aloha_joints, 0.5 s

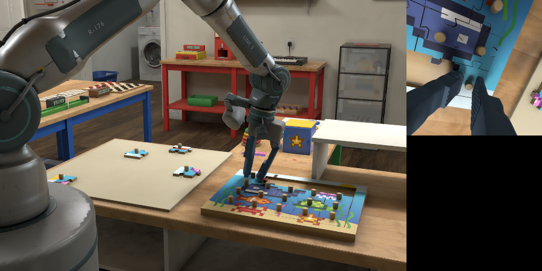R joints 20 53 82 11 51 -36, 632 -177 36, -3 17 -99, -16 97 17, 19. Torso joints 175. Base. Camera -434 -660 461, 83 48 -27, 50 -86 0
[0.345, 0.918, 1.423, 0.193, 0.893, -0.633, 0.21, 0.175, 0.000, 0.000, 0.000]

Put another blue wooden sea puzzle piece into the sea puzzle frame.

[0.252, 0.885, 1.398, 0.197, 0.933, -0.527, 0.21, 0.175, 0.000, 0.000, 0.000]
